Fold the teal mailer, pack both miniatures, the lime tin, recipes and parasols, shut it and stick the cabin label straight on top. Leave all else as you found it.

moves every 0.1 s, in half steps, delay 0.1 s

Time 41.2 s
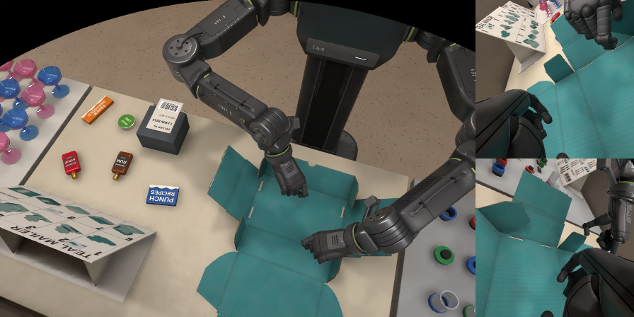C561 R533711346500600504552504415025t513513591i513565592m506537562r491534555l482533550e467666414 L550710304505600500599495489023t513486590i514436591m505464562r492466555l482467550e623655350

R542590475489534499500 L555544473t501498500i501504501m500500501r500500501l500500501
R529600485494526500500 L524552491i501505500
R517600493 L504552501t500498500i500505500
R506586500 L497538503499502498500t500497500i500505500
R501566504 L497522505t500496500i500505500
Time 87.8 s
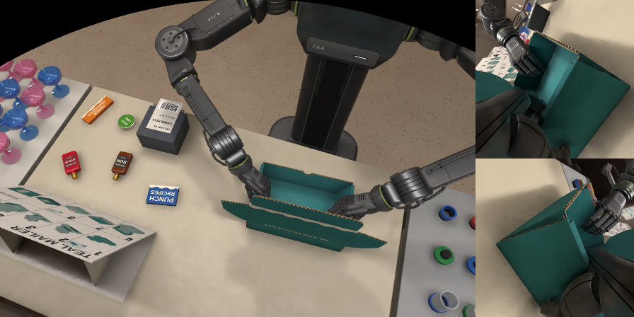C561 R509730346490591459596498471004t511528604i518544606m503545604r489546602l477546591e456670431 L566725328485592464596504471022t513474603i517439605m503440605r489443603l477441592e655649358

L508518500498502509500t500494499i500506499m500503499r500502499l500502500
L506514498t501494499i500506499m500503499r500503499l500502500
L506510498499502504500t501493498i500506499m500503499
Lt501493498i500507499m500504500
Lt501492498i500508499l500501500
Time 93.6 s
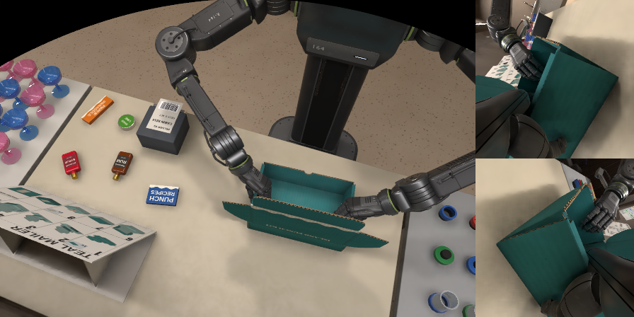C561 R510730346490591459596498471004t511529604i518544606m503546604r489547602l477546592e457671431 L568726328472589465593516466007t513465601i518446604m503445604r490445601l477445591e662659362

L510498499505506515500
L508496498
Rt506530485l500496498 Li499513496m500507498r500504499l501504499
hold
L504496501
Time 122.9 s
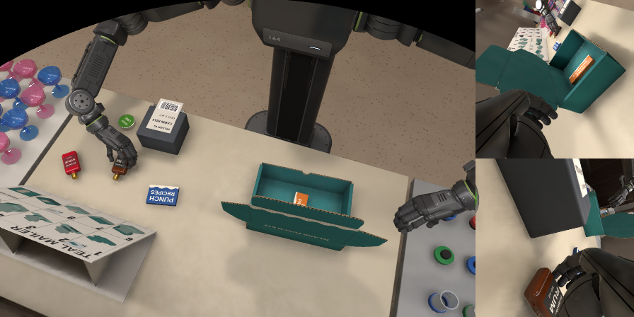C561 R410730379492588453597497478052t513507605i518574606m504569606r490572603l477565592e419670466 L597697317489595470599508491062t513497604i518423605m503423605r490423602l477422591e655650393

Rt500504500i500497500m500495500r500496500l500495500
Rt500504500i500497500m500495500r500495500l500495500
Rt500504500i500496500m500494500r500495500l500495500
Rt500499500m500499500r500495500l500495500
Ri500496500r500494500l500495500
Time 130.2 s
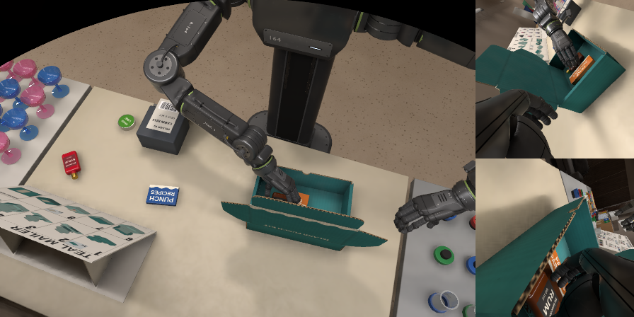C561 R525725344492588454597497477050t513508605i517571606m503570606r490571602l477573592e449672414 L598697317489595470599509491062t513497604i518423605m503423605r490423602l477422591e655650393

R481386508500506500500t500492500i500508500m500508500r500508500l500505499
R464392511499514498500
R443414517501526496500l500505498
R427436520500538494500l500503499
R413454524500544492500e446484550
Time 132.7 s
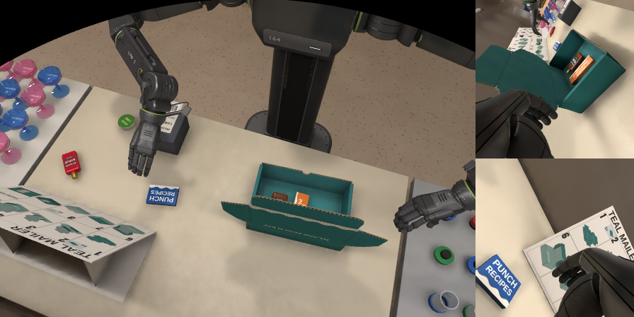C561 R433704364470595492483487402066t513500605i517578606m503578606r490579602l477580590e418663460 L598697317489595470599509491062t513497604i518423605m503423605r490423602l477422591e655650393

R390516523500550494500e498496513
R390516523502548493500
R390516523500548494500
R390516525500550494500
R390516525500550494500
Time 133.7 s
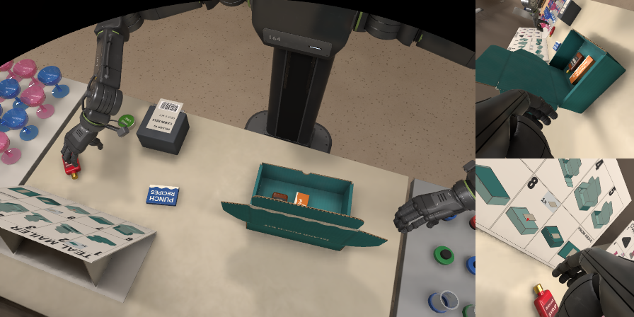C561 R388712374483598510423494437066t513500605i517578606m503578606r490579602l477580590e419664459 L597697317489595470599508491062t513497604i518423605m503423605r490423602l477422591e655649393

R396514523500546494500
R426510516499532496500
R459504510500518500500
hold
hold
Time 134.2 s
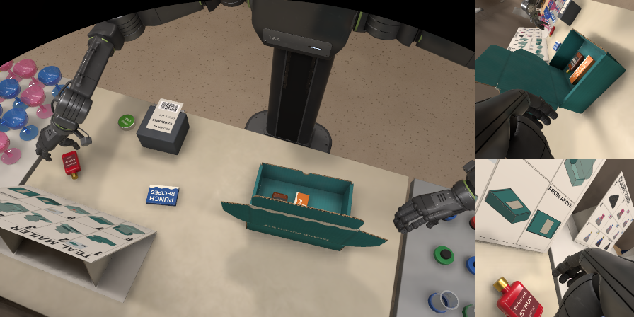C561 R372715377490598515409497458066t513500605i517578606m503578606r490579602l477580590e420664454 L597697317489595470599508491062t513497604i518423605m503423605r490423602l477422591e655650393

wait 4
R502500501
hold
hold
R502498501
hold
hold
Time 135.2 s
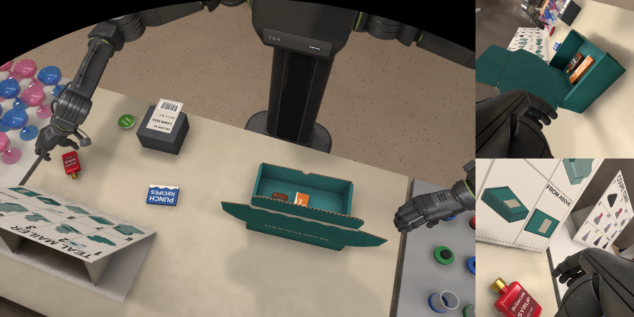C561 R372715377490598515409497458066t513500605i517578606m503578606r490579602l477580590e420664454 L597697317489595470599508491062t513497604i518423605m503423605r490423602l477422591e655650393

hold
R500542500
R498582499
R498598499
R498582501
R501550502
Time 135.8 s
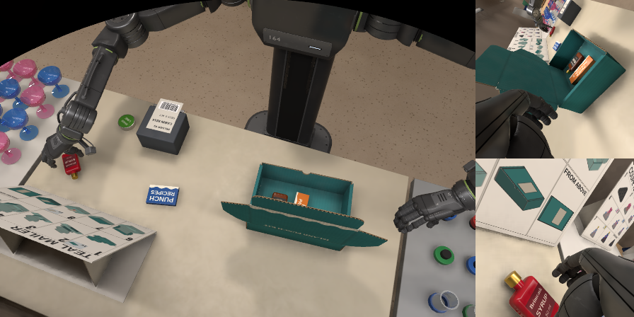C561 R372728376490598515409497458066t513500605i517578606m503578606r490579602l477580590e422669451 L597697317489595470599508491062t513497604i518423605m503423605r490423602l477422591e655650393

R501524504
hold
Rt500502500m500498500r500498500l500498501
Rt500504500i500498500m500495500r500495500l500496502
hold
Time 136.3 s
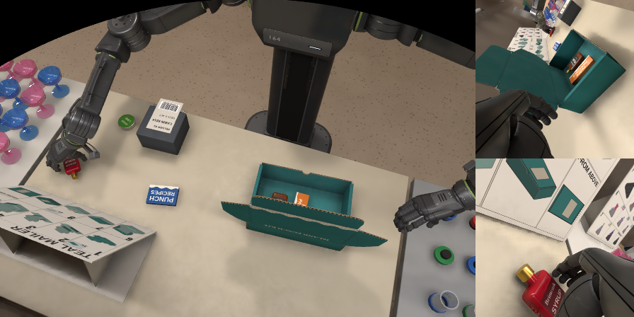C561 R372731377490598515409497458063t513501605i517578606m503576606r490577602l477578591e422671450 L597697317489595470599509491062t513497604i518423605m503423605r490423602l477422591e655650393

Rt500504500m500495500r500495500l500496501
Rt500504500i500498500m500495500r500495500l500494500
Rt500504500m500495500r500495500
Rt500504500i500498500m500495500r500495500l500495500
Rt500504500i500498500m500494500r500495500l500494500
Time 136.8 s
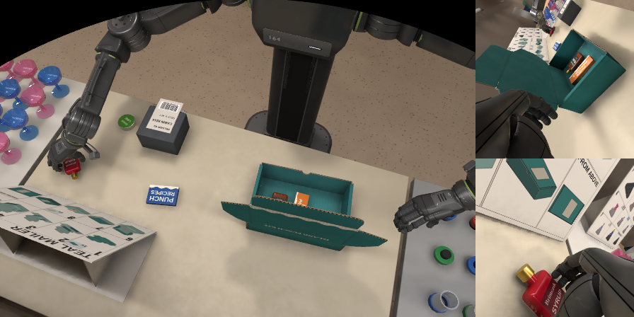C561 R372731377490598515409497458053t513507605i517575606m503569606r490569602l477570591e422671450 L597697317489595470599508491062t513497604i518423605m503423605r490423602l477422591e655650393

Rt500504500m500495500r500495500l500494500
Rt500504500i500498500m500494500r500495500l500495500
Rt500504500m500494500r500495500l500495500
Rt500499500i500498500m500499500r500495500l500494500
Rr500495500
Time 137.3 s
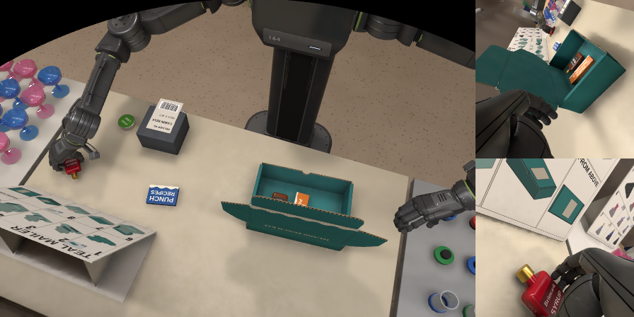C561 R372731377490598515409497458046t513509605i517573606m503563606r490563602l477561592e422671450 L597697317489595470599508491062t513497604i518423605m503423605r490423602l477422591e655650393

Ri500498499r500500499l500495500
Ri500498499r500501500l500495500
Ri500497500l500495500
Ri500495500l500495500
Ri500495500l500495500
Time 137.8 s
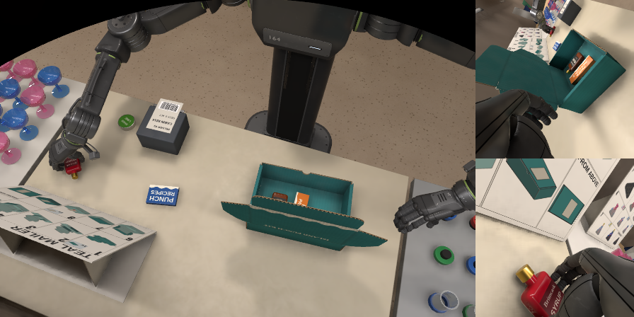C561 R372731377490598515409497458046t513508605i517569605m503564606r490563602l477554592e422671450 L597697317489595470599509491062t513497604i518423605m503423605r490423602l477422591e655650393

Ri500495500l500495500
Ri500495500l500495500
Ri501495500l500495500
Ri501495500l500495500
Rt500508499i500498499m500497499r500499499l499510500
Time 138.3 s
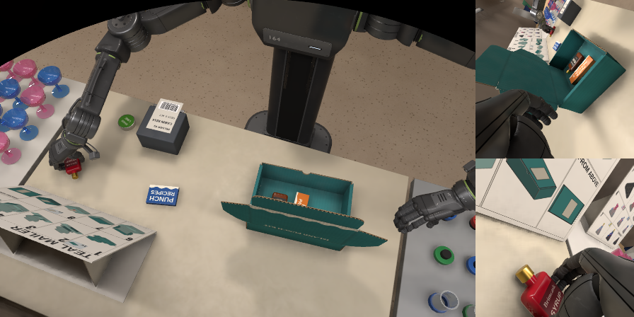C561 R372731377490598515409497458043t513508605i518562605m503564606r490563603l477546592e422671450 L597697317489595470599508491062t513497604i518423605m503423605r490423602l477422591e655650393

R501486502t501517498i499495499m500495499r500497499l500513500
R501462502t501525496i499491498m501493498r500497499
R510432499t501524496i500488498
R528410496t501524495i500486497m501491498l500499500e488460516
R548412494500492500500
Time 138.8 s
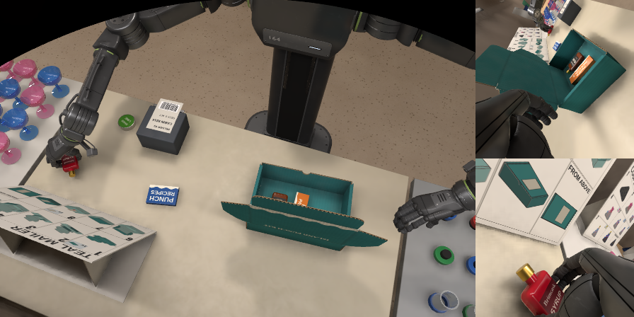C561 R373723376489598515409496458039t514511605i518563605m504562605r489562602l477559592e421667452 L597697317489595470599508491062t513497604i518423605m503423605r490423602l477422591e655650393

R564436489500476500500
R581462486500462500500
R601478482499454498500
R617484479501450498500
R627484478501450498500
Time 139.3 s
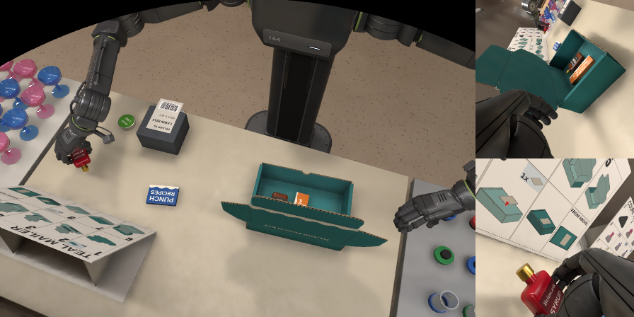C561 R390714373486598512422496438039t514511605i518563605m504562606r489562602l477557592e419663459 L597697317489595470599508491062t513497604i518423605m503423605r490423602l477422591e655650393

R631486477501448498500
R633486477499450498500
R633486477499450498500e502498491
R630486475499450498500e503496482
R630486475499448498500
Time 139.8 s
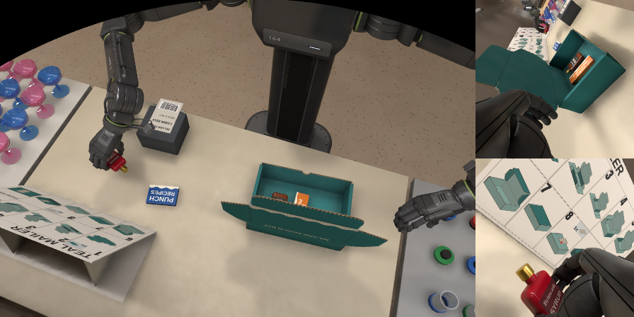C561 R416711367483598506448496415039t514511605i518563605m504562606r489562602l477557592e419663459 L597697317489595470599508491062t513497604i518423605m503423605r490423602l477422591e655650393

R630486475499448498500
R631486477500448500500
R631486477502450499500
R629486478502450499500
R629486478501450498500t499524495
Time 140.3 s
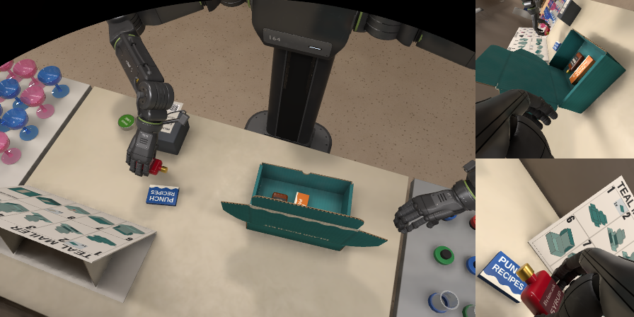C561 R445708361482598500485497401039t514511605i518563605m504562606r489562602l477557592e420664453 L598697317489595470599508491062t513497604i518423605m503423605r490423602l477422591e655650393

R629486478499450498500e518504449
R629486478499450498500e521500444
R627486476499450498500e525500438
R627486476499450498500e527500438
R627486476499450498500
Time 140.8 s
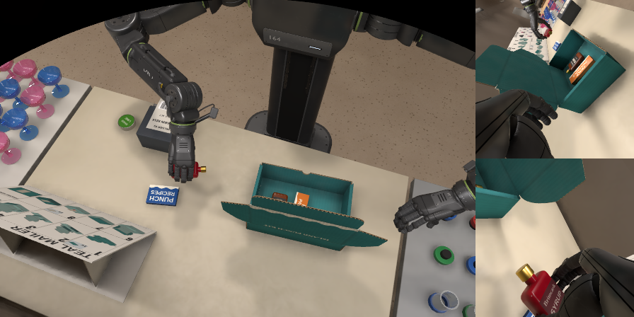C561 R469706357483598494516497401039t513511605i518563605m504562606r489562602l477557592e425665441 L598697317489595470599508491062t513497604i518423605m503423605r490423602l477422591e655650393

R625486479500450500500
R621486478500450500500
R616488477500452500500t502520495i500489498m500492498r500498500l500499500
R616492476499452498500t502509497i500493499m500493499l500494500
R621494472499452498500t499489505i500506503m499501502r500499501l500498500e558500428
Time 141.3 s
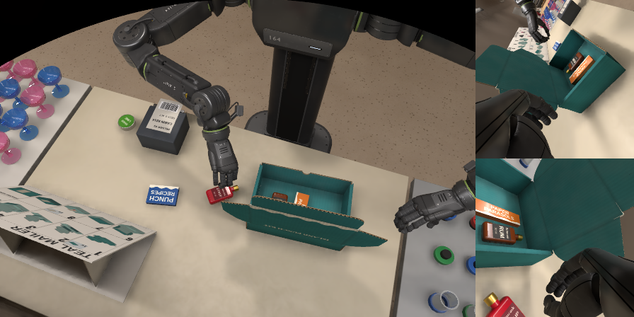C561 R494703351486598489549498413000t514537599i517548602m504551603r490559602l477555592e433665427 L598697317489595470599508491062t513497604i518423605m503423605r490423602l477422591e655650393

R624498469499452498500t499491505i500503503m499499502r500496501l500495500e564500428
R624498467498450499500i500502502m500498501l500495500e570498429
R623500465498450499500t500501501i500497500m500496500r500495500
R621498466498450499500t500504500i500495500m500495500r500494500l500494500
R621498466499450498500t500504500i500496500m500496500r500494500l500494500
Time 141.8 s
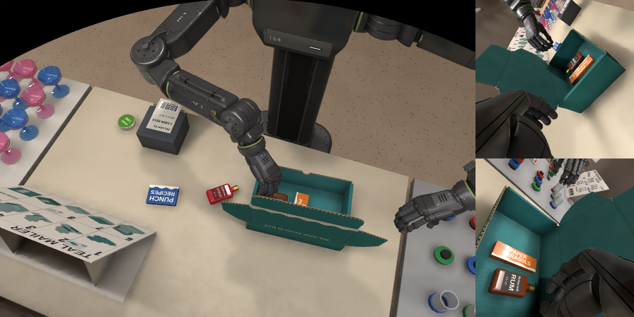C561 R519703344491598485576497435007t513529604i517549605m503548605r490554602l477548592e448665413 L598697317489595470599508491062t513497604i518423605m503423605r490423602l477422591e655650393

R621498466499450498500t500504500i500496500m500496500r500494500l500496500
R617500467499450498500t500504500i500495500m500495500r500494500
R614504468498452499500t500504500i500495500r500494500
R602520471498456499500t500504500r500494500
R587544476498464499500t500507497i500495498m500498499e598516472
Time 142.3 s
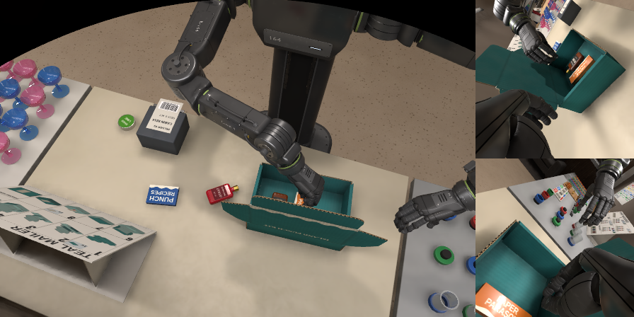C561 R543704336497599483594497465000t513534605i518544606m503542605r489544603l477544592e469666402 L598697317489595470599509491062t513497604i518423605m503423605r490423602l477422591e655650393

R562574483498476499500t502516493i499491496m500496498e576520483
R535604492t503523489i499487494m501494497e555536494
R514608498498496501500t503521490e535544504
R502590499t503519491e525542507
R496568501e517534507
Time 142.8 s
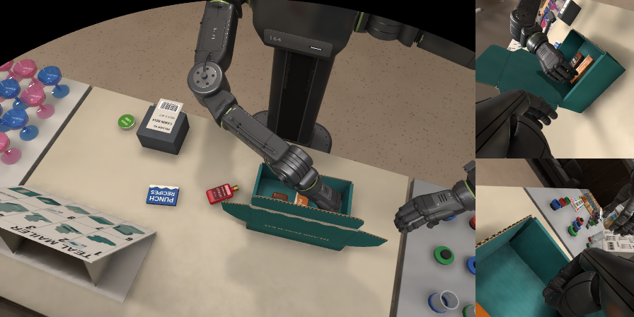C561 R552722333499598482597497476000t512540603i518543606m504541605r489542603l477544592e480673400 L598697317489595470599509491062t513497604i518423605m503423605r490423602l477422591e655650393

R497554503e514528506
R497540505t503513494i499490496m500498498r500503500l499502500
R499524504t501496500i500505500m499507500r500510501l499510502
R499510502t500475502i501523501m499522501r499524501l499521501
Rt500469502i501527501m500524502r500527500l499523500
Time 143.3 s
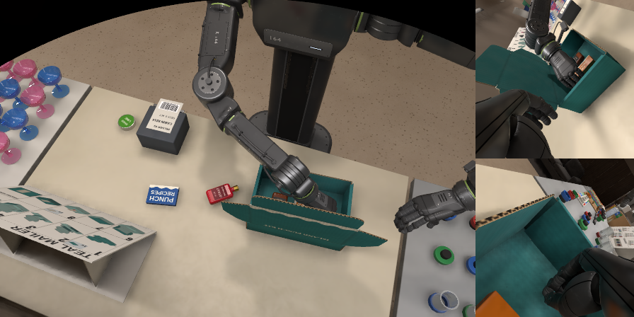C561 R552730334499598482597497475001t513535603i518549606m503548605r489552604l475554594e482676401 L598697317489595470599509491062t513497604i518423605m503423605r490423602l477422591e655650393

Ri499517499m500517500r500519499l501518498
Ri499510498m500512499l501510498
Rl501505499
Rm500505500
hold
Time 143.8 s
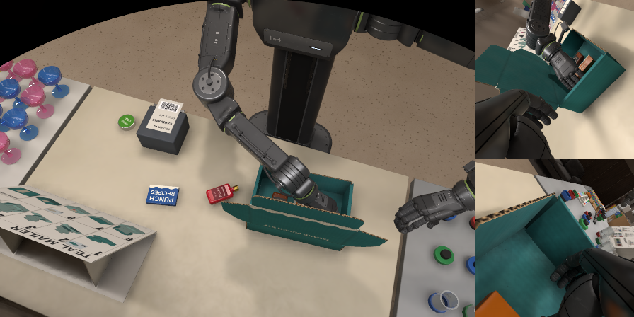C561 R552730333498598482597497475050t512508605i518571605m503570605r489571603l476573592e482677401 L598697317489595470599509491062t513497604i518423605m503423605r490423602l477422591e655650393

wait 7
R497496505
hold
hold
R497498503
hold
hold
hold
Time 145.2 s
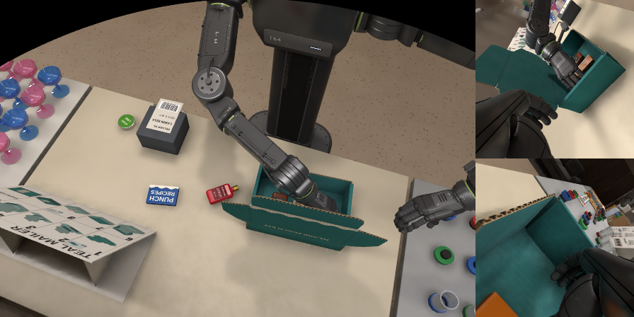C561 R551730334498598482597497475050t512508605i518571605m503571605r489571603l476573592e481677401 L598697317489595470599509491062t513497604i518423605m503423605r490423602l477422591e655650393

hold
R499474502
R499446502
R499410502
R497390505t500497500i500502500m500503500r500503500l500503500
R481384514500504500500t500492500i500508500m500508500r500508500l501505499e463442494
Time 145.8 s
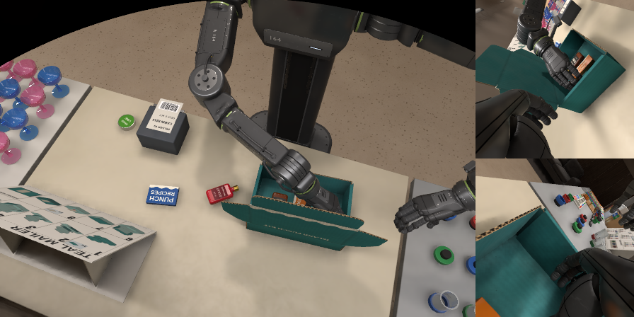C561 R551719334499598482597497475051t512508605i518571605m503571605r489571603l476574592e479671400 L598697317489595470599509491062t513497604i518423605m503423605r490423602l477422591e655650393

R459394525502512499500e439442504
R432422539502524499500l500504498e412454518
R411452552500536500500e393462532
R393474561500544500500
R383486569500548500500
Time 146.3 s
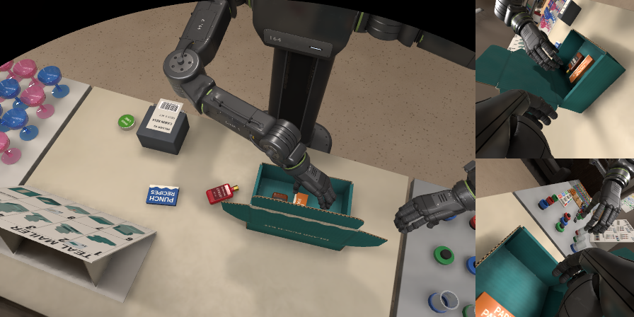C561 R538704341495598482591497459066t512500605i518579605m503578605r489579603l477577591e461662404 L598697317489595470599509491062t513497604i518423605m503423605r490423602l477422591e655650393

R377488570501548498500
R376492573502548499500
R375492571502548499500
R377492570502548499500e409488586
R384494564502550499500
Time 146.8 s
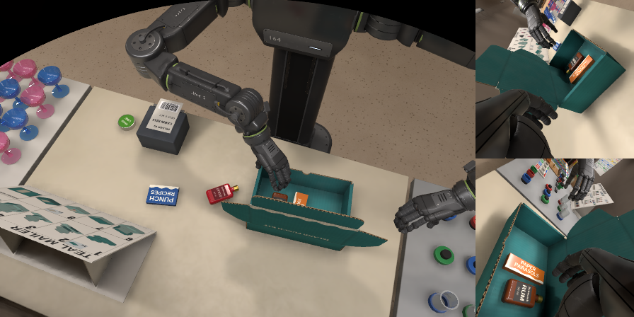C561 R513701355490598484572496431066t512500605i518579605m503578605r489579603l477577591e438660420 L598697317489595470599509491062t513497604i518423605m503423605r490423602l477422591e655650393

R388502552502550499500
R392522524502550501500
R396546494502550501500
R405568462502548501500
R418578443501546502500
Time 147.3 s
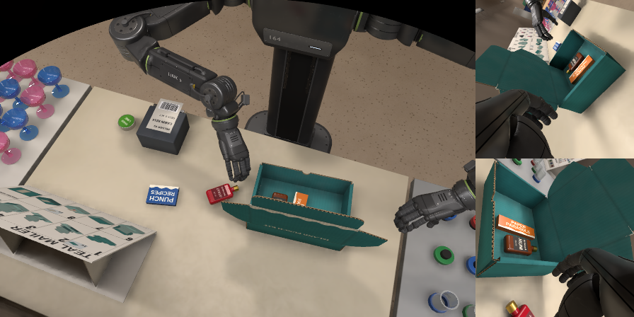C561 R491707358486598490544497410066t512500605i518579605m503578605r489579603l477577591e429662432 L598697317489595470599509491062t513497604i518423605m503423605r490423602l477422591e655650393

R446562452501534502500
R470536471
hold
R496504499498502501500
R499500502
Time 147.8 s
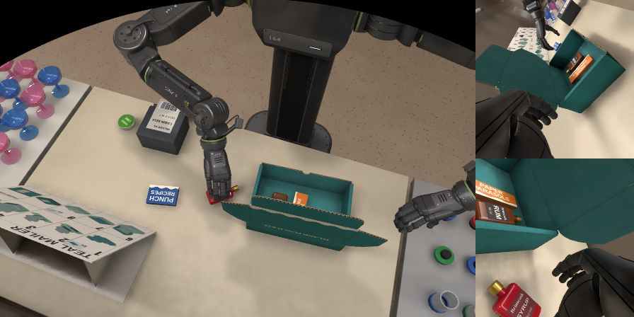C561 R485714352484598492530497405066t512500605i518579605m503578605r489579603l477577591e431666431 L598697317489595470599509491062t513497604i518423605m503423605r490423602l477422591e655650393

hold
R499522504500496500500
R501564504500488500500
R502590506500486500500e506534505
R500592506500488500500
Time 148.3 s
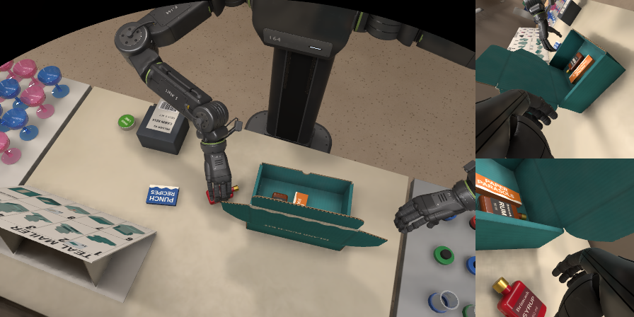C561 R485722352484598491535497406066t512500605i518579605m503578605r489579603l477577591e431669431 L598697317489595470599509491062t513497604i518423605m503423605r490423602l477422591e655650393

R499566504
R499536504
hold
R499504502
Rt500504500i500494500m500495500r500496500l500495501
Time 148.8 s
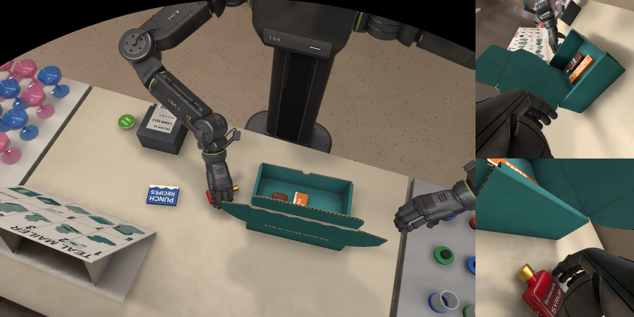C561 R485731352485598491537497407066t512500605i518579605m503578605r489579603l477577591e432673432 L598697317489595470599509491062t513497604i518423605m503423605r490423602l477422591e655650393

Rl500495501
Ri500494500m500495500l500495500
Rt500504500i500494500m500495500r500496500l499499499
Ri500494500m500495500r500496500l499501499
Rt500503500i500494500m500495500r500496500l499502498
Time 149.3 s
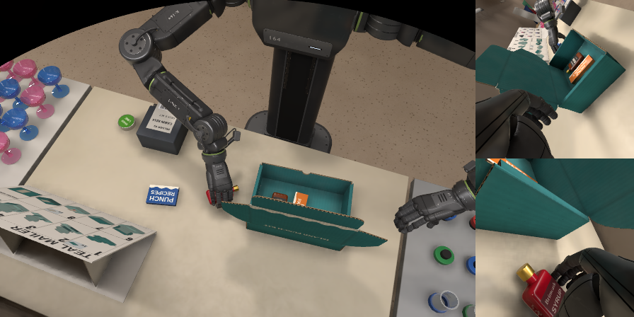C561 R485731352485598491537497407052t513506605i518569605m503571605r489573603l478568593e432673432 L598697317489595470599509491062t513497604i518423605m503423605r490423602l477422591e655650393

Rt500504500i500495500m500495500r500495500
Ri500495500m500495500r500495500
Rt500504500i500495500m500495500r500495500l499498499
Rt500504500i500495500m500495500r500495500l500495500
Rt500499500i500501500m500495500r500495500l500494500
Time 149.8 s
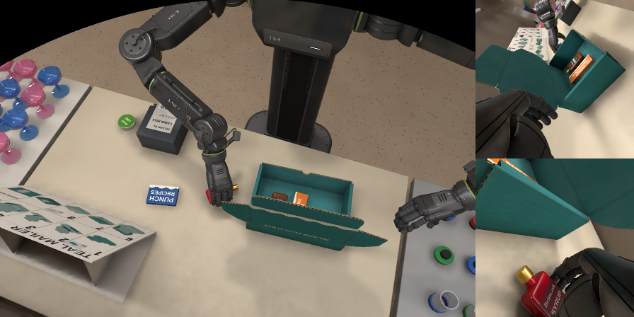C561 R485731352485598491537497407042t512509605i518563605m503564605r489566603l477568591e432673432 L598697317489595470599509491062t513497604i518423605m503423605r490423602l477422591e655650393

Rm500497500r500494500l500494500
Rt501509499i500496499m500499499r500494500l500494500
Rt501519498i499491499m500498499
Rt501526495i499488498m500496498r500496499
Rt501523496m500495499r501495498
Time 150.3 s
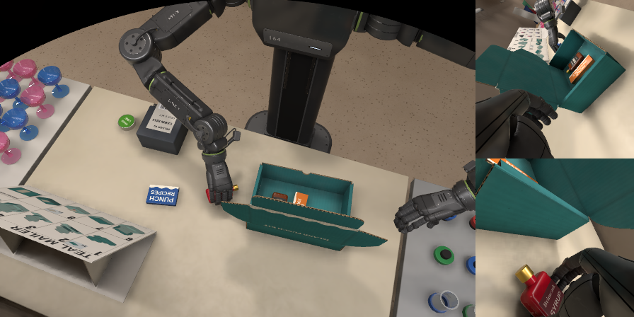C561 R485731352485598491537497407039t513511605i517563605m503563605r489561603l477560592e432673432 L598697317489595470599509491062t513497604i518423605m503423605r490423602l477422591e655650393

Rt500524495i500486497m500492498l500498500
hold
Rr500496499
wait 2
R499474502
R501446502
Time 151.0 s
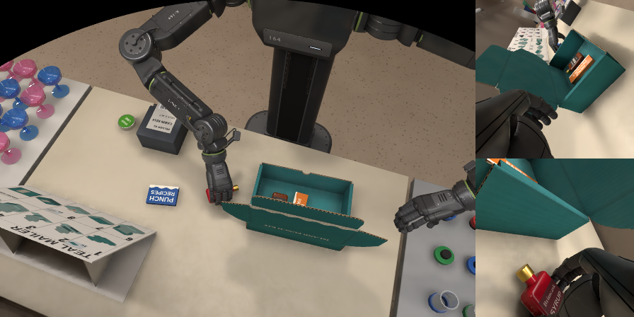C561 R485730352485598491537497407039t514511605i518562605m503562605r489561602l477558592e432672432 L598697317489595470599509491062t513497604i518423605m503423605r490423602l477422591e655650393

R507408502500498500500
R517386501500492500500
R539380497500480500500t499524495m501494499
R561388494500466500500e513444467
R580416488500458500500e526454455
